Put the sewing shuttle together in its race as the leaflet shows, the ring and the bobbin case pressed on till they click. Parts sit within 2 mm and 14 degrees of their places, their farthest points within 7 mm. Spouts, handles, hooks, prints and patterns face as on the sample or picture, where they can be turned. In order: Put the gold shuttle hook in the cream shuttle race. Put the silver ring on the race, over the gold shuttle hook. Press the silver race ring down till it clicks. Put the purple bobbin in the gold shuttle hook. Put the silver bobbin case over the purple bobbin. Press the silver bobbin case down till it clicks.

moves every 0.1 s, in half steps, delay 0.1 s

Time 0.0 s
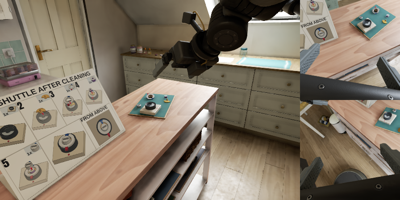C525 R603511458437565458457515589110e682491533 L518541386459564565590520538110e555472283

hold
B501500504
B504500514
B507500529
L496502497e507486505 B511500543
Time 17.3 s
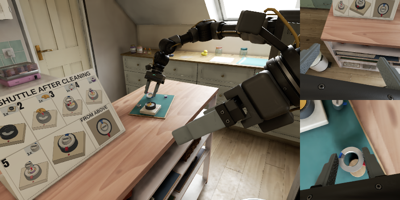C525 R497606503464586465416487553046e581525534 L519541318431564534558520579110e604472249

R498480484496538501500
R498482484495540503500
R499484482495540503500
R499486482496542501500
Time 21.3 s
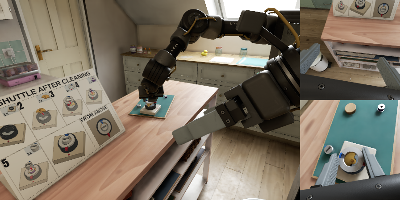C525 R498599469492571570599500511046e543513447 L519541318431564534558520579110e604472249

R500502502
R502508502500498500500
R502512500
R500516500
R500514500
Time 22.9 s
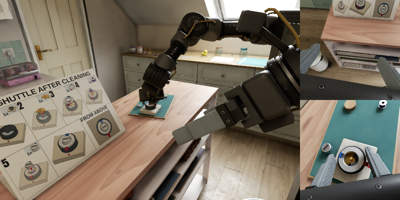C525 R498602469491571570599500512057e543516447 L519541318431564534558520579110e604472249

R500484502500500498475
R502486502
hold
hold
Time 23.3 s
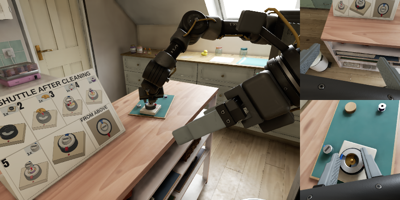C525 R498600470492571570599500512033e543514447 L519541318431564534558520579110e604472249

hold
R500506500
R500510500
R500516500
R500518500
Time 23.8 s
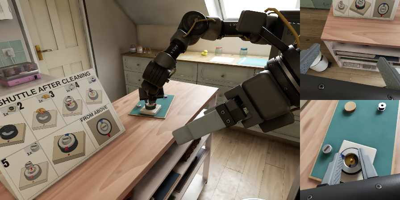C525 R498601470492571570599499512032e543515447 L519541318431564534558520579110e604472249

R500526500
R500536500498500500500
R500542500
R500546502
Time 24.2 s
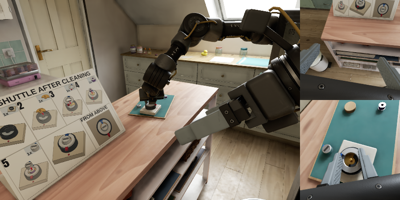C525 R498602469491569572599501511032e543517446 L520541317431563534558520579110e604472249

R498546502
R498544502
R498532502
R498520502
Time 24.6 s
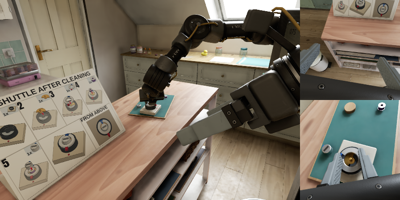C525 R498602469491568573599501511032e543518444 L520541317430563534558520579110e604472249

R497510504
R499504504
hold
hold
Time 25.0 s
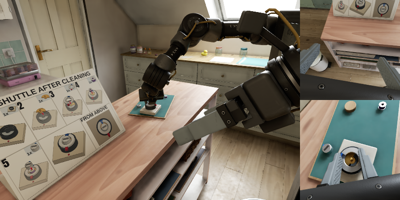C525 R498602469492570571599500511032e543516446 L519541318431564534558520579110e604472249

hold
hold
R503492505
R506482511498498500504
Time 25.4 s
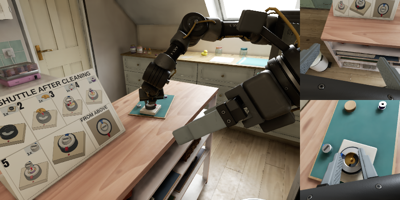C525 R498602469492570571599500511032e543516447 L519541318431563534558520579110e604472249

R514476526498490500500
R522478540496480499500
R527482548496470499500e510434580
R531488553496466497500
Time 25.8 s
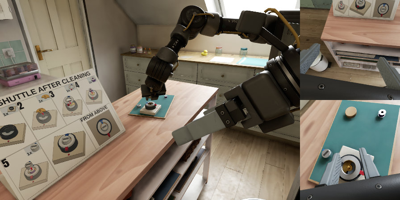C525 R500598474487571569598500518036e543508455 L519541318431564534558520579110e604472249

R531496551496462497500
R528500546494462497500
R526502544494464497500
R526504544494464497500e528482595
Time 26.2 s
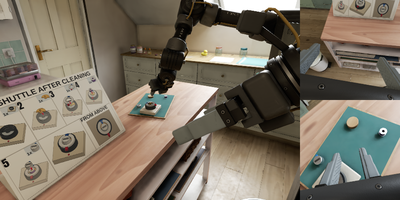C525 R506597484471574561590500543036e546498472 L519541318431564534558520579110e604472249

R526506542494464497500e533496606
R526508542496462497500e541508617
R526510542496462497500e551518623
R528514545496464497500e562526628
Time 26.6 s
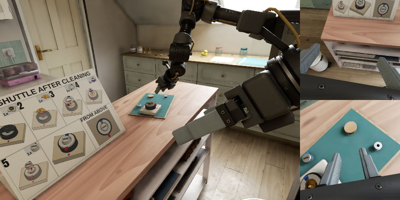C525 R511597492458576550577500564036e553496492 L519541318431563534558520579110e604472249

R526514544496464497500e574536630
R526518544497466495500e585542626
R524520542498472498500e585548610
R521520535498478498500e578550588
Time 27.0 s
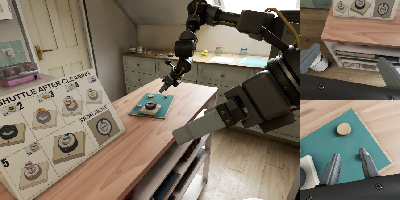C525 R517600501450578536558500581036e567503518 L519541318431563534558520579110e604472249

R515520522500486500500e558542559
R508518513500492500500e532534533
R503512505e514518514
R500506500e505508505
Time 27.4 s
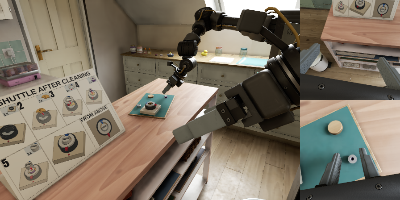C525 R520604506446579530549500587036e578511531 L519541318431563534558520579110e604472249

hold
hold
hold
R500508500
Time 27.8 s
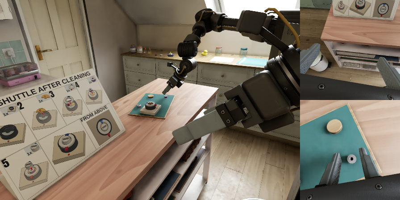C525 R520605506446579530549500587036e579512531 L519541318431564534558520579110e604472249

R498514502e505518505
R498520502e503528507
R498520502500500500493e505530507
R498516500e505526505
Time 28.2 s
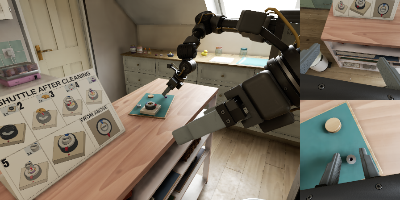C525 R520608507447579530549500587036e579515532 L519541318431564534558520579110e604472249

R500510500e505522507
hold
hold
hold
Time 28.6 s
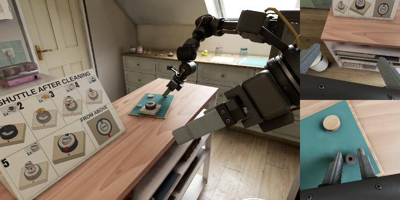C525 R519610507447579530549500587029e580520533 L519541318431564534558520579110e604472249

R500500500500500500471
hold
hold
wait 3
R498488498
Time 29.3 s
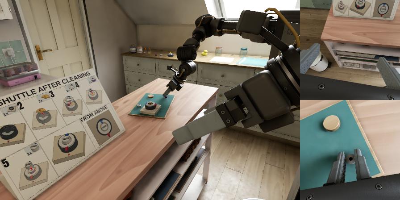C525 R519610507446579530549500587018e580520533 L519541318431564534558520579110e604472249

R495474493500498500500
R487456478500492500500
R478446460500484500500
R463444438500474500500
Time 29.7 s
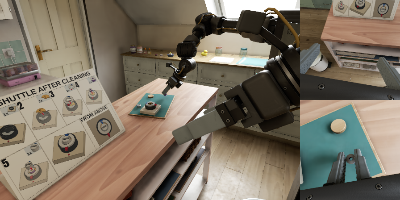C525 R518604504445579528546500589018e580517533 L519541318431564534558520579110e604472249

R453454420500466500500
R448468412500462500500e472482474
R447478409500460500500e470486471
R447486409500462500500
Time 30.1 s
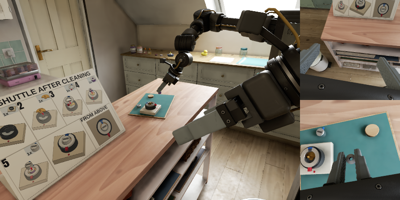C525 R508595488440579515524500597018e575512528 L519541318431564534558520579110e604472249

R450494414498466500500
R457504423498472500500
R466510440500480502500
R478514460500488502500
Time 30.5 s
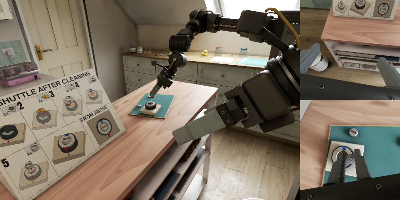C525 R499595472439579501502500600018e568512522 L519541318431564534558520579110e604472250

R487514480
R495510491
hold
hold
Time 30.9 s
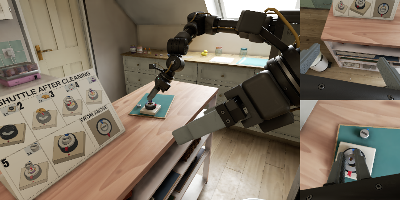C525 R496597467438579499498500600018e565515518 L519541318431564534558520579110e604472249

hold
R502502502
R500506502
R500510500500500498500
R500510500
R502512500
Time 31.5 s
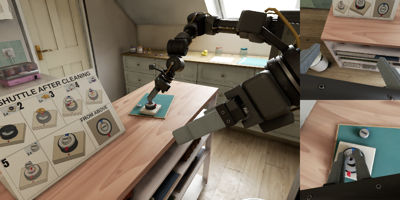C525 R496598468439579499498500600018e565515518 L519541318431564534558520579110e604472249

R502516500
R502516500
R500512502
hold
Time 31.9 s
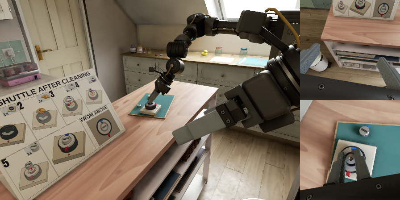C525 R497601467439579499499500600018e564517518 L519541318431564534558520579110e604472249

R500502500
hold
hold
R500500500500500500511
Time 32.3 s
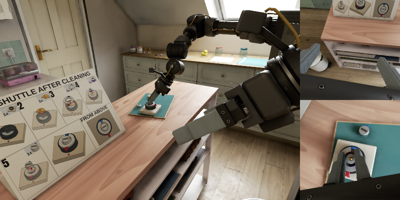C525 R497602468439579499499500600018e564518518 L519541318431563534558520579110e604472249

hold
hold
hold
hold
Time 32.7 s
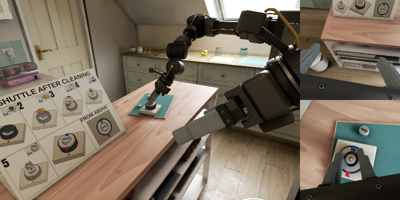C525 R497602468439579499499500600029e564518518 L519541318431564534558520579110e604472249

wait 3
R498490502e498488498
R495478503500500500513e502482500
R478470513500500502500e504480503
R462474525e505488505
R444492536499500504500e503502505
